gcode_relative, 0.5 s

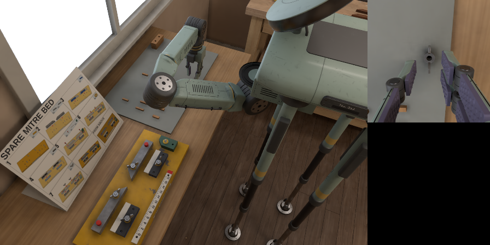R 521 -151 68, 0 0 -100, -100 2 0, 32. Base. Camera 160 802 1007, 24 -57 -79, -92 -40 1

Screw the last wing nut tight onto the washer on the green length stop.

G91 G1 X0.1 Y-0.1 Z-33.1
